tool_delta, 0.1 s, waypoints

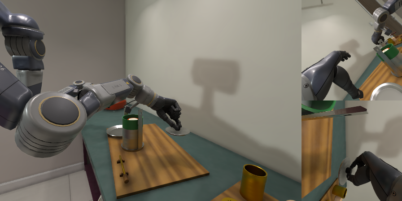R 110 199 543, 61 68 -40, 55 0 83, 6, tips 15 32 124, 15 62 125, 7 45 63, -10 42 56, -22 42 51. L -200 148 821, 74 68 -6, -66 73 18, 96, tips 15 18 119, 21 -112 120, 4 -113 122, -13 -113 118, -28 -110 98. Base. Camera 360, 0 18 98, 100 -2 0

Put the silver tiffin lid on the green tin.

R497503448500500499494t502518494i503482494m500500500r500500500l501499500 L500500500499499500500t500500500r500500500l500500500 B500500500
